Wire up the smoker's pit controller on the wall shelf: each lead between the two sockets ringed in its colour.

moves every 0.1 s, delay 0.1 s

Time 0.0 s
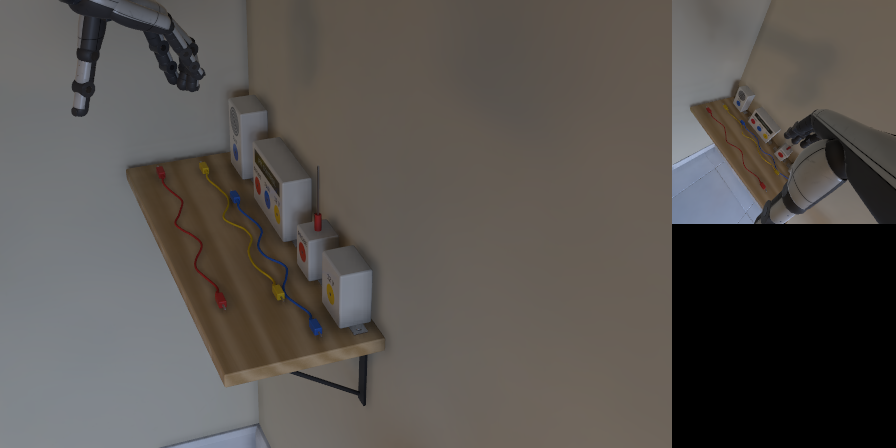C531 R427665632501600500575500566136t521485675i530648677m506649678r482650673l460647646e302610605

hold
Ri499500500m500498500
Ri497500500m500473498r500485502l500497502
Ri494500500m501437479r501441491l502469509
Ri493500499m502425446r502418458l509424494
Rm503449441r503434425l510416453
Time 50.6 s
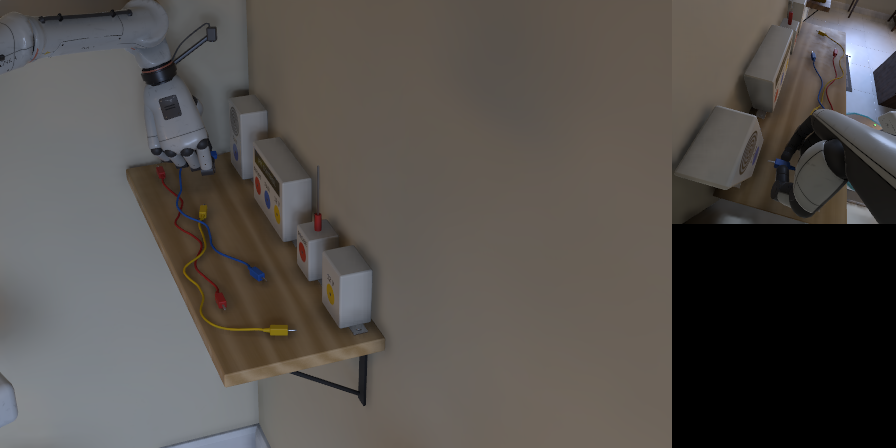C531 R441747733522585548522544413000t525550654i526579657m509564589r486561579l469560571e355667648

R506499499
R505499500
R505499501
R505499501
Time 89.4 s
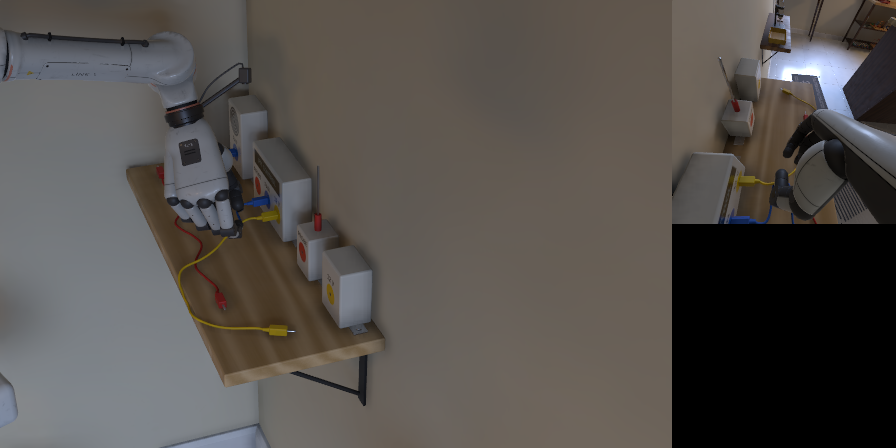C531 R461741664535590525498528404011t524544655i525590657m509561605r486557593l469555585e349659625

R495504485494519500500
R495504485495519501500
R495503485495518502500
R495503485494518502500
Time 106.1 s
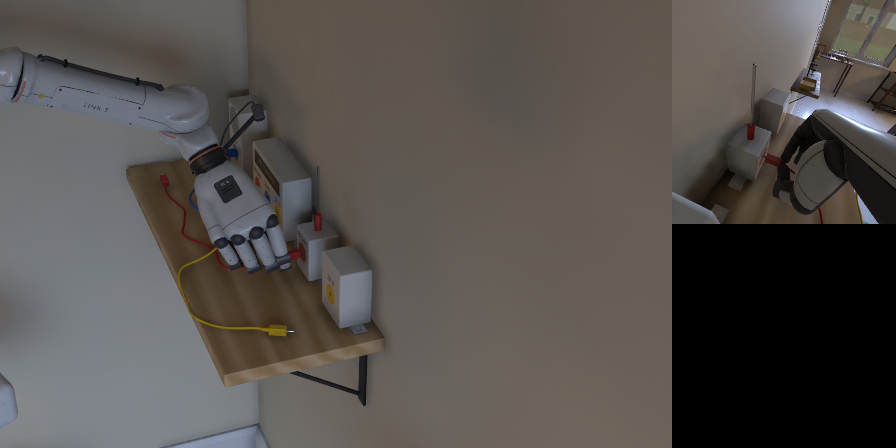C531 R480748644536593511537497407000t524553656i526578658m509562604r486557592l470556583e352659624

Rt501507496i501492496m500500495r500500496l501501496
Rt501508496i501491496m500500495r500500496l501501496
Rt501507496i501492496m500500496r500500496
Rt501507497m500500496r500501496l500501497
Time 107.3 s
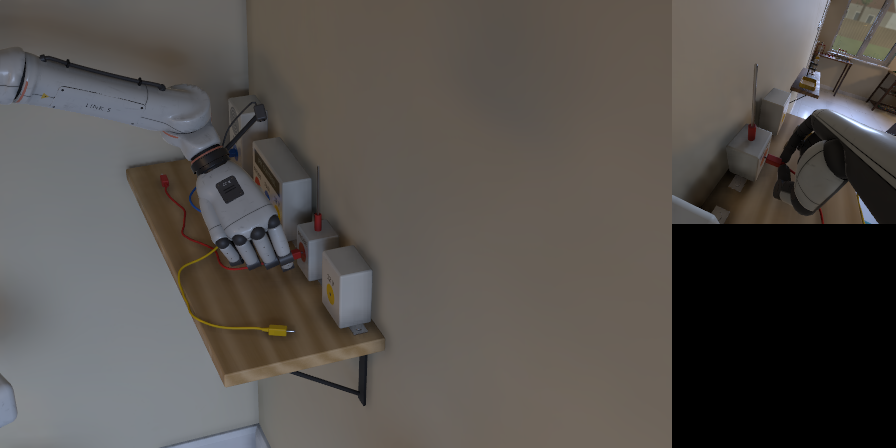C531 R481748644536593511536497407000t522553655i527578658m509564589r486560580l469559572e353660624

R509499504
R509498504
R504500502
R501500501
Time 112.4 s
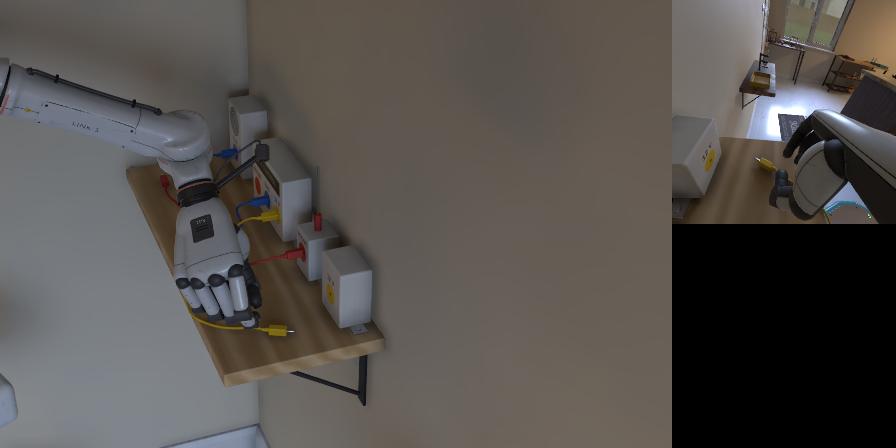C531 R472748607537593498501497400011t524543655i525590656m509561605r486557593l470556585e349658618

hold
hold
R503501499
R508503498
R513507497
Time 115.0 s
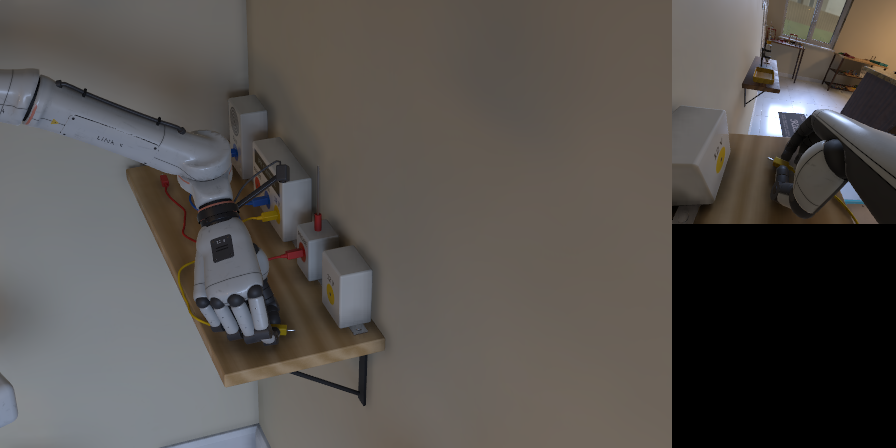C531 R480756606537593497500497400000t525550653i526580656m509561602r486557591l470556582e358661620

Rt500502500i500497499m500500495r500500496l501501496
Rm500500495r500500496
Rm500500496r499501496l500500497
Rm500501496r499501497l500501497
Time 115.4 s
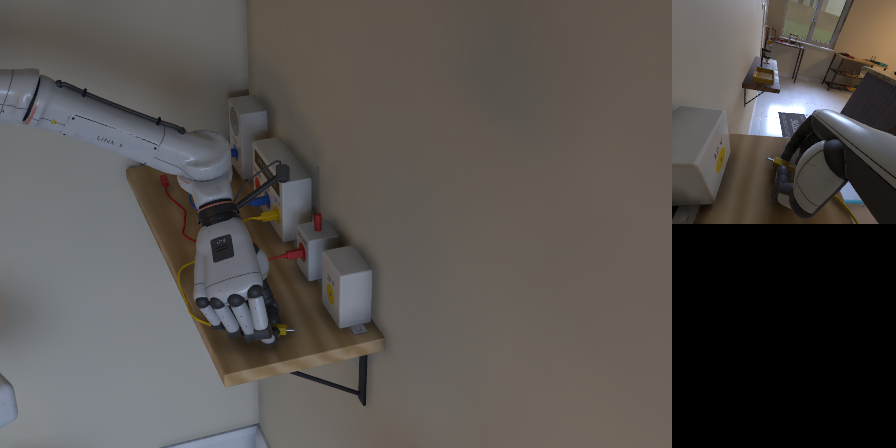C531 R480756606537593497500497400000t524549654i526580656m509561596r486557586l470557578e358661620

hold
Rm500502498r500502498l500501498
R500498500t501505499i501495498
R500495500t501507498i501493497m500501498r500502498l500501498
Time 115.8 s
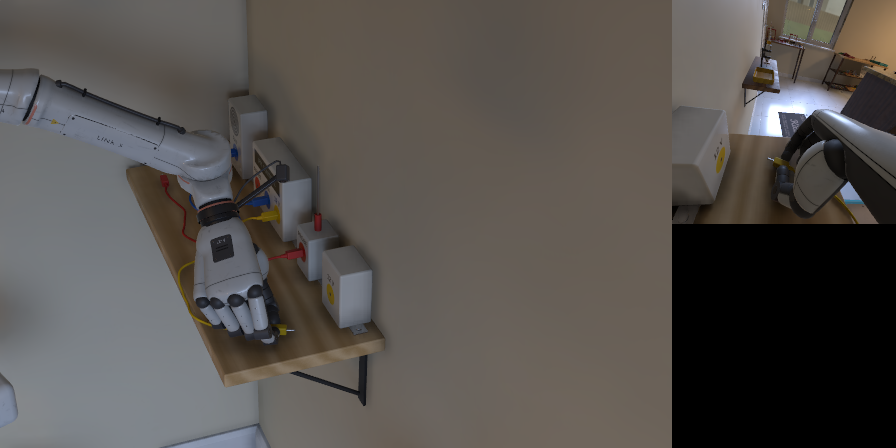C531 R480756606537593497500497400001t524549654i526580656m509563593r486559583l469558575e358661620

R500489500m500501497r500501497l500501498
R501481501500498500500t501507498r499501497
R504476503500494500500m500500498r499501498l500500499
R508477505500489500500t501507497
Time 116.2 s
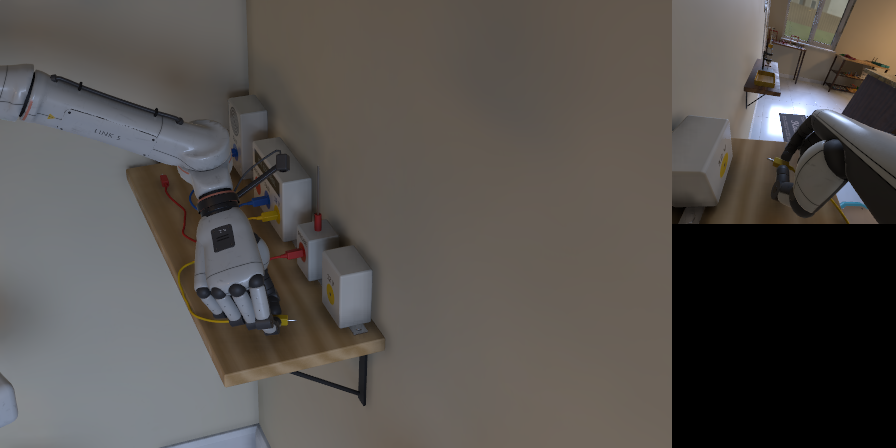C531 R481749607537593499504497400000t525550654i526580657m509564590r485560580l469559573e355660619

R511484508500485500500i502492496
R512494510500483499500t501508497
R513501509500484499500r500501499
R513505508500487499500t501509496i501490495
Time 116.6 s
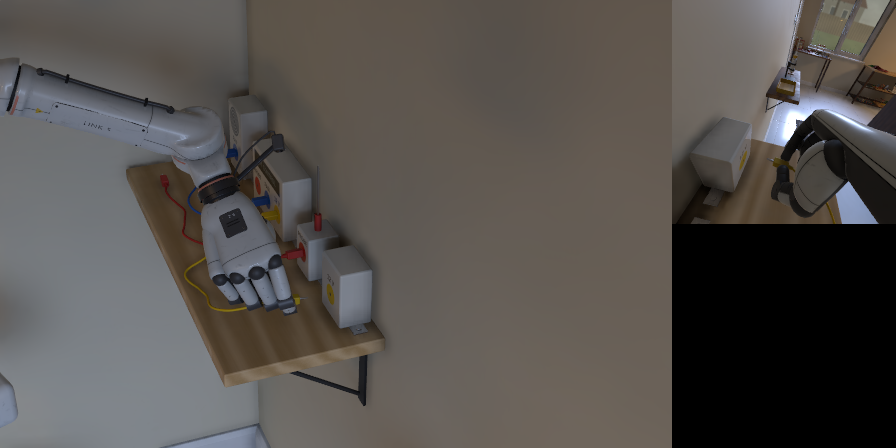C531 R486745611536593507527497404000t524551654i527579657m509564590r485561580l468559573e352659618

R511505506500492499500t501511495i501489494
R507503504t502513494i502487493
R504501502t502512495i502488494m500501499l501501499
Rt501507497i501492496
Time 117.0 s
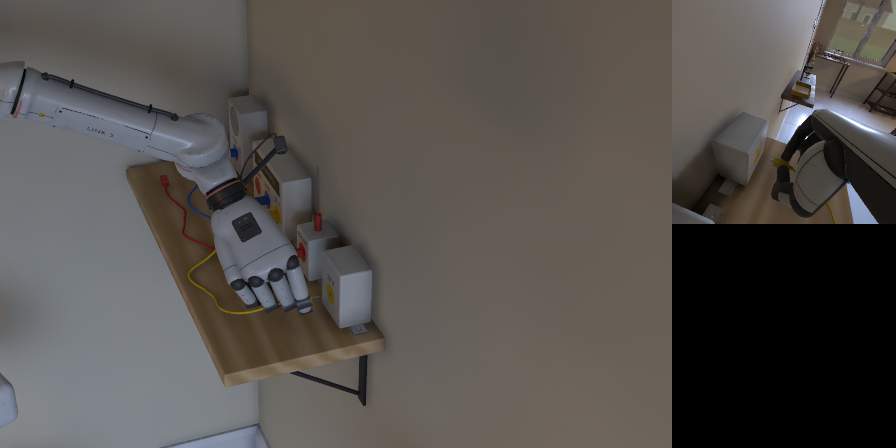C531 R490747613536593509534496406000t524551654i526579657m509564589r486561579l469559572e354660618

hold
hold
Ri501493496
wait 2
R502499500
R505499501
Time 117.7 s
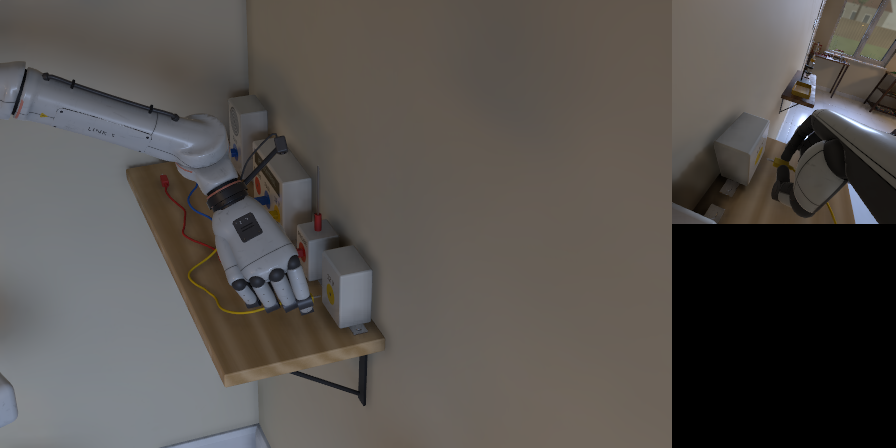C531 R490747613537593510534496406000t524551654i526579657m509565589r486561579l469560572e354660618

R506499501
R505499502
R504500502
R503499502
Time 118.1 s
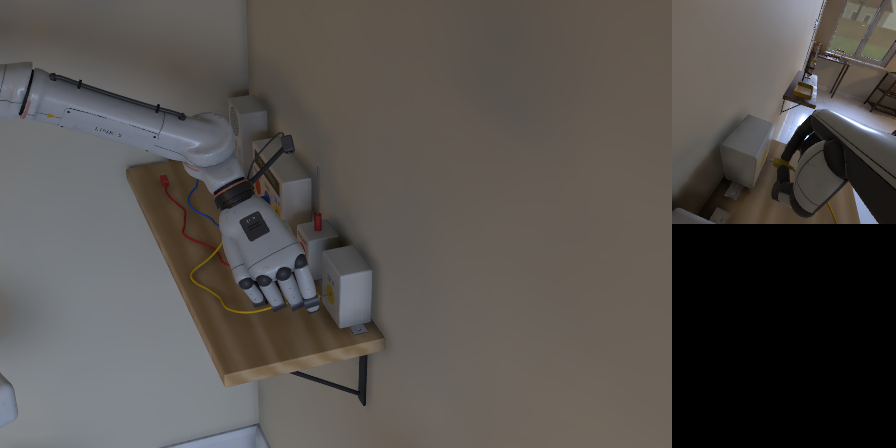C531 R493747614536593510534496406000t524551654i526579657m509565589r486561579l469560572e357660619

R503498501
R503499501
R503500501
R502500501
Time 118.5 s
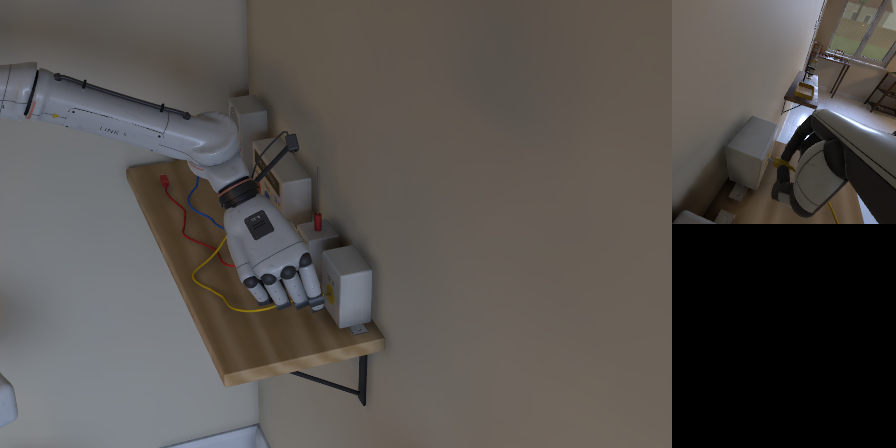C531 R494747615536593510534496406000t524551654i526580657m509565589r486561579l469560572e358661619

Rt502508497i502492496
Rt503509496i502490495
Rt503511495i502489494
R501499500t503512495i502487494
Rt503517493i503483491m500499501l500499501
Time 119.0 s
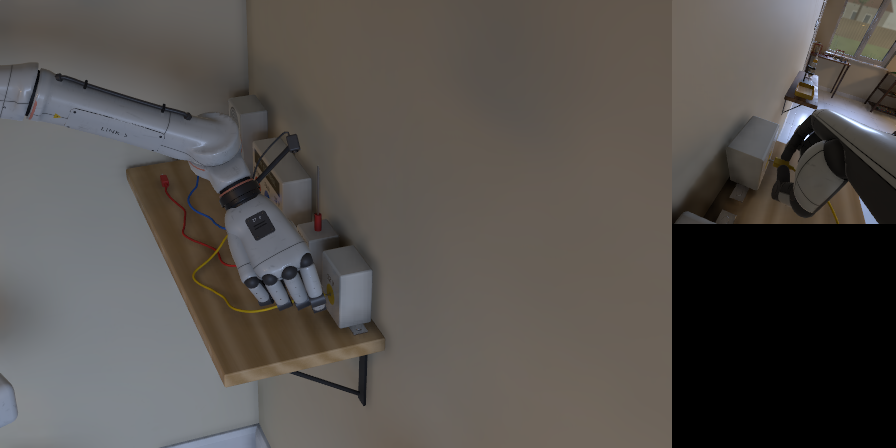C531 R494747615537593510534496406000t524551654i526580657m509565589r486561579l469560572e359661619

R501499501500500501500t504525487i505476485r500500501
Rt505526486i506475484
R502499501499500501500t505526486i506474483r500500499l501500500
Rr500500499
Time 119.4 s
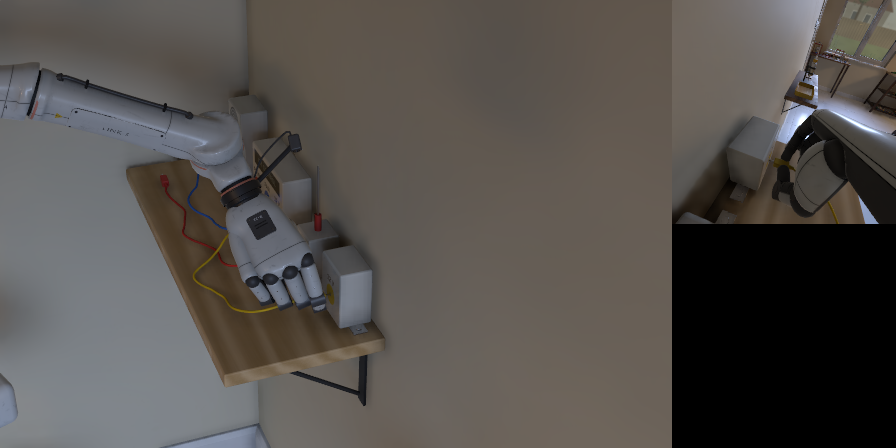C531 R495747615536593509534497406000t524551654i526579657m509564589r486561580l468559573e359661619

hold
R502499501
hold
R502500502
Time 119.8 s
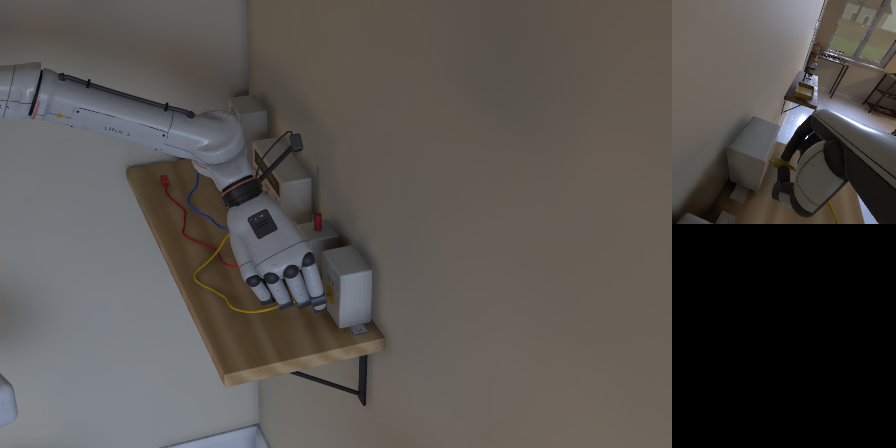C531 R495747615535593509534496406000t523551654i526579657m509564589r486561579l469559572e360661619

R503500503500502500500
R505500503500504500500
R505501503500504500500
R505500504500504500500
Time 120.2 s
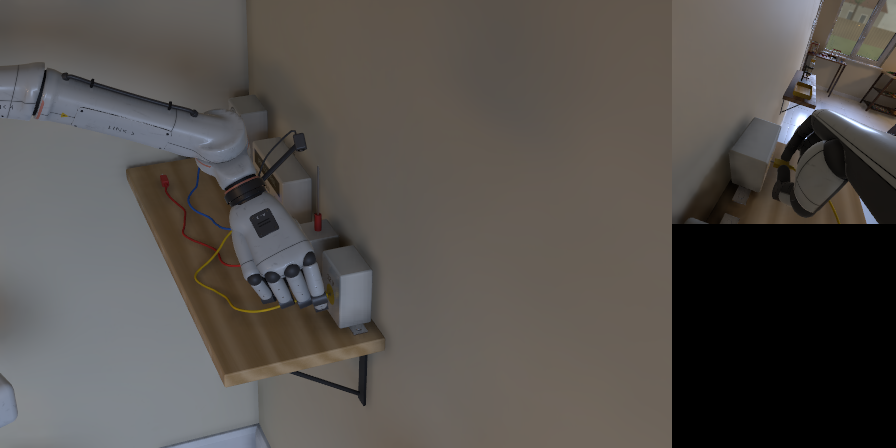C531 R496747615536593507530496405000t523551654i526580657m509564589r486561579l469559572e362662620

R506500505500504500500
R507501504500503500500
R506501503
R506500503
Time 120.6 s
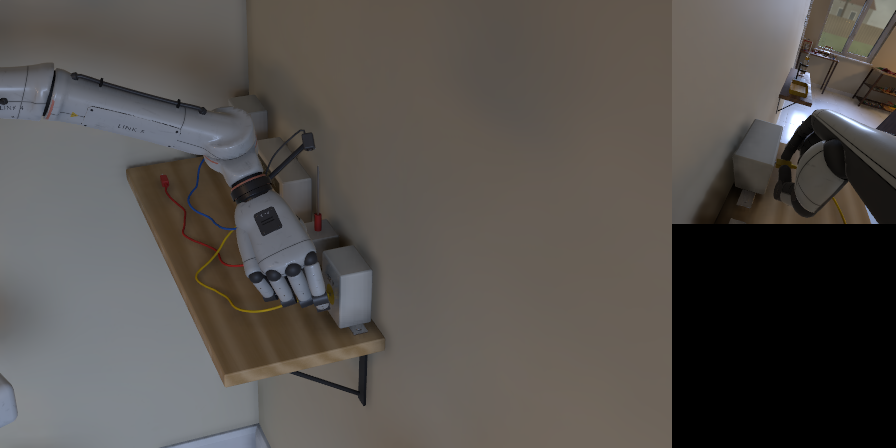C531 R497747616536593506524497403000t521552653i526580657m509564589r486561579l469559572e364663621

R507500503
R506499503
R506498503
hold
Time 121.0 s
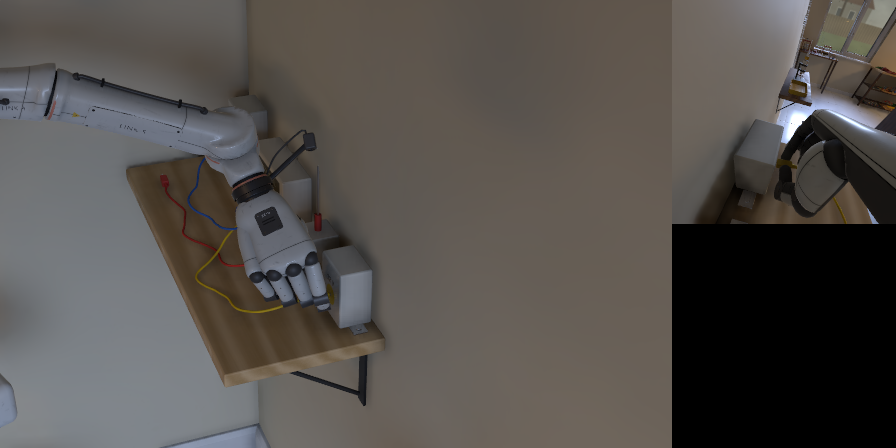C531 R497747616536593506524497403000t521552653i526580657m509564589r486561579l469559572e365663621

R504498502
R501498501
hold
hold
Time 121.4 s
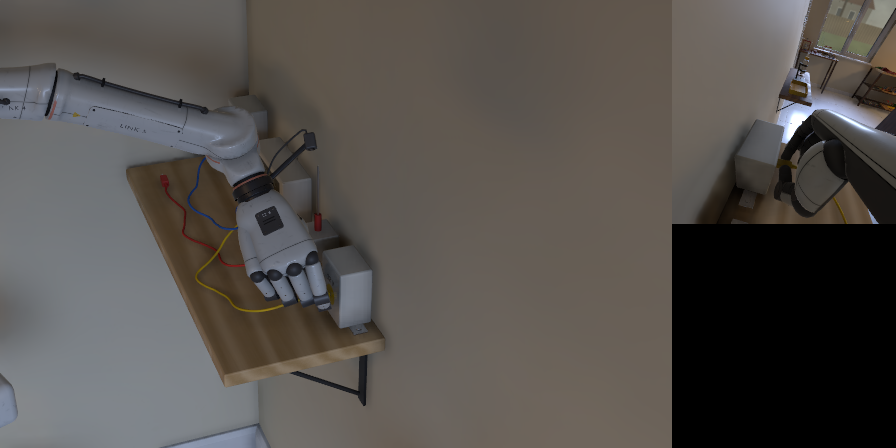C531 R497747616536593506525497403000t521552653i526580657m509564589r486561579l469559572e364663621

Rt505519491i504479488
Rt502507497i502492496
Rt500499500i499500500
R502499501t500499500i499501500
Rt500498500i499502500
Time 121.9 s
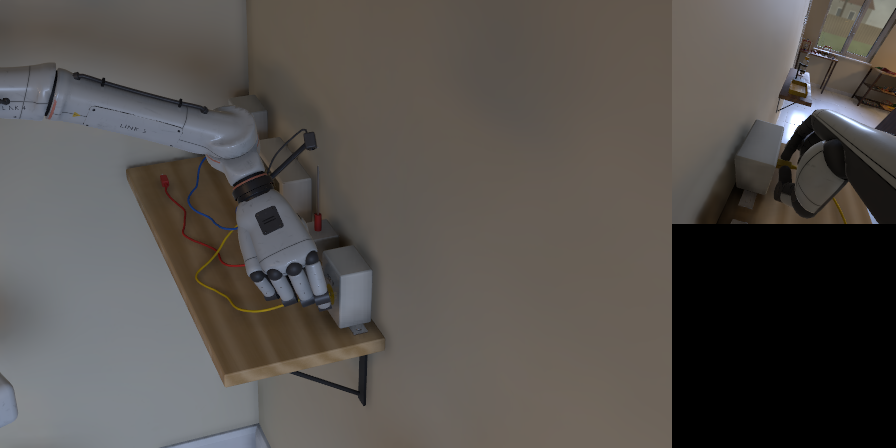C531 R498747616536593506525497403001t520550653i525581658m509564589r486561579l469559572e365663621

Rt501498500i500502500
Rt501494500i499506499m500499502r500499502l500499502
R499499500t502494501i499506499m500499508r500500505l500500504
Rt502497501m500499508r500498505l501498504
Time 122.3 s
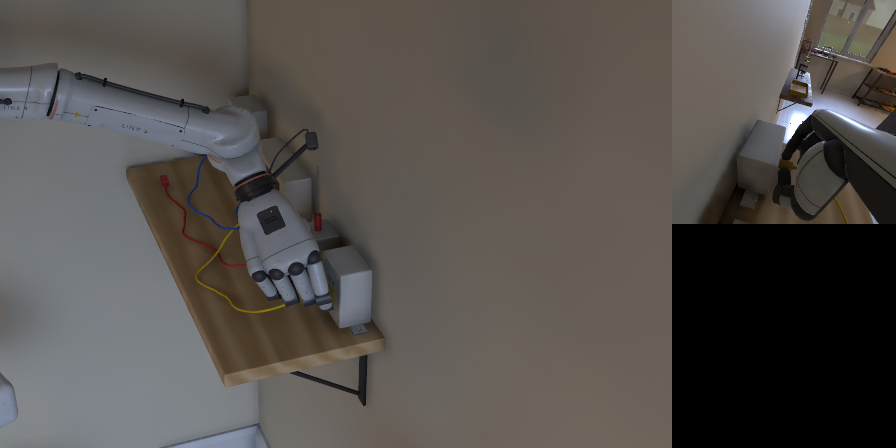C531 R498747616536593506525496403008t522545654i525587657m509562593r486560582l468558575e365663621

Rt502501501i500501500m500500509r500495506l502496505
Rm499500508r500497506l501497505
Rt501501500m500500503r500498505l501500503
Rm500500503l501500502
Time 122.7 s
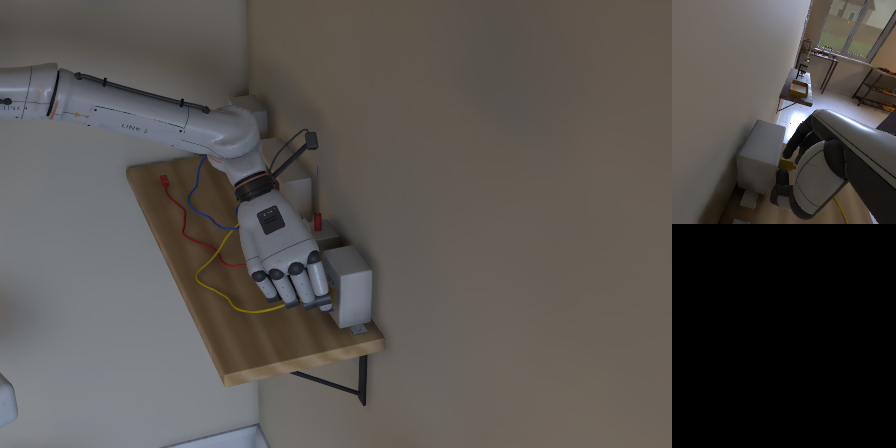C531 R498747616536593506525496403008t524546655i525588657m509562603r486556590l469555581e365663621

Rr500500503l501500503
hold
R498499499500499500500m500500501r500501502l500500502
R496500498500498500500l500500502
R493500497500496499500
